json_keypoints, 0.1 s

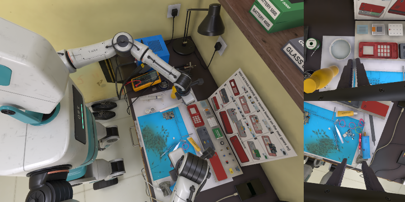R 447 -268 210, 0 0 -100, 17 -99 0, 45. L 643 79 71, 28 5 -96, 18 -98 0, 11. Base. Camera 333 -268 898, 13 43 -89, 97 -26 2
{"right": {"points": [447.4, -268.5, 329.9, 441.6, -235.8, 210.0, 452.8, -300.3, 209.7]}, "left": {"points": [609.4, 72.9, 185.6, 645.8, 64.1, 70.6, 640.1, 94.6, 70.6]}, "base": [0.0, 0.0, 0.000]}

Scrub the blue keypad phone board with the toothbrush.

{"right": {"points": [447.2, -268.1, 329.9, 441.5, -235.4, 210.0, 452.7, -299.9, 209.8]}, "left": {"points": [560.1, 74.4, 179.9, 600.5, 71.5, 66.4, 596.8, 91.2, 66.4]}, "base": [0.1, 0.0, 0.000]}
